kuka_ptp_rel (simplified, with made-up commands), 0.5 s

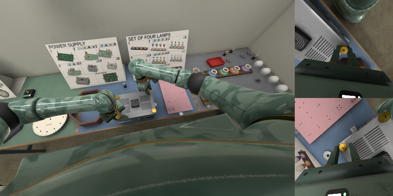R joints 53 10 -71 75 99 -136 -134, 426 -94 75, -14 -28 -95, -90 44 0, 32. L joints 61 36 -99 120 83 -98 152, 294 121 74, 0 1 -100, -54 84 1, 24. Torso joints 425. Base. Camera 101 -13 630, 44 -9 -89, -21 -98 0

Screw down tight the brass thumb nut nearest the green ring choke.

R: PTP_REL {A1 -8.89, A2 10.74, A3 9.41, A4 16.67, A5 -14.05, A6 18.45, A7 -9.92}
R: GRIP(10.2)
L: PTP_REL {A1 0.12, A2 0.11, A3 -0.10, A4 0.03, A5 0.03, A6 0.25, A7 -3.30}
L: GRIP(12.6)
